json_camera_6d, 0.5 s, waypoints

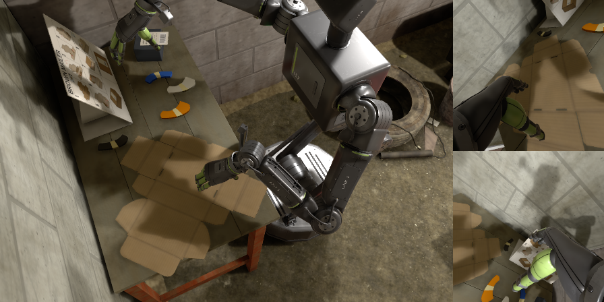R -256 -281 1075, 3 49 87, -91 37 -18, 96, tips 15 -12 123, 21 106 124, 4 106 125, -13 107 122, -28 104 102. L -29 89 1216, 3 44 90, 100 -5 -1, 96, tips 15 12 123, 21 -106 124, 4 -106 125, -13 -107 122, -28 -104 102. Base. Camera 1995, -2 -49 -87
{"right": {"position": [-0.256, -0.281, 1.075], "rotation": [0.413, 0.789, -0.456, -0.910, 0.373, -0.180], "gripper": 0.096, "thumb": [0.015, -0.012, 0.123], "index": [0.021, 0.106, 0.124], "middle": [0.004, 0.106, 0.125], "ring": [-0.013, 0.107, 0.122], "little": [-0.028, 0.104, 0.102]}, "left": {"position": [-0.029, 0.089, 1.216], "rotation": [-0.043, -0.894, 0.445, 0.999, -0.053, -0.009], "gripper": 0.096, "thumb": [0.015, 0.012, 0.123], "index": [0.021, -0.106, 0.124], "middle": [0.004, -0.106, 0.125], "ring": [-0.013, -0.107, 0.122], "little": [-0.028, -0.104, 0.102]}, "base": [0.000, 0.000, 0.000]}

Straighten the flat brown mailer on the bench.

{"right": {"position": [-0.256, -0.282, 1.075], "rotation": [0.413, 0.789, -0.455, -0.910, 0.372, -0.181], "gripper": 0.096, "thumb": [0.015, -0.012, 0.123], "index": [0.021, 0.106, 0.124], "middle": [0.004, 0.106, 0.125], "ring": [-0.013, 0.107, 0.122], "little": [-0.028, 0.104, 0.102]}, "left": {"position": [-0.024, 0.090, 1.217], "rotation": [-0.042, -0.894, 0.446, 0.999, -0.052, -0.011], "gripper": 0.096, "thumb": [0.015, 0.012, 0.123], "index": [0.021, -0.106, 0.124], "middle": [0.004, -0.106, 0.125], "ring": [-0.013, -0.107, 0.122], "little": [-0.028, -0.104, 0.102]}, "base": [0.000, 0.001, 0.000]}
